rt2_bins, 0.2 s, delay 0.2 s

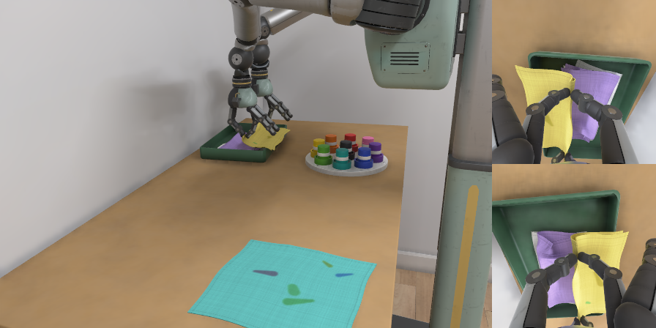R 572 -265 79, -1 0 -100, -99 -16 1, 0, tips 0 -4 142, 23 102 129, 0 13 147, -23 102 129. L 546 -73 80, 0 0 -100, 99 16 0, 0, tips 0 4 141, 23 -103 129, 0 -13 147, -23 -103 129. Base. Camera -72 1134 443, 43 -84 -33, -90 -44 -4

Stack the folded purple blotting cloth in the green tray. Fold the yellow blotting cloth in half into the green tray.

0 138 129 124 128 128 128 255 128 128 128 128 128 128 128 128 128 128 128 128 138 130 124 128 128 128 255 128 128 128 128 128 128 128 128 128 128 128 128 128 128 128
